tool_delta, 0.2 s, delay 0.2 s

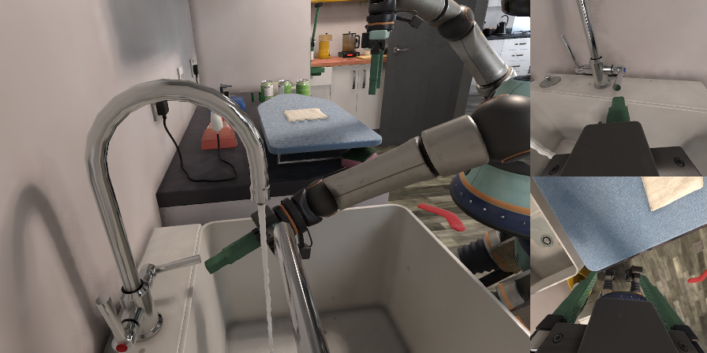R 285 158 865, 0 100 0, 41 0 91, 80. L -111 365 429, -88 34 -34, -36 0 93, 0. Camera 1262, -2 43 90, 100 6 0

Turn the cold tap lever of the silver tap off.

R500500500 L520503517500500500501
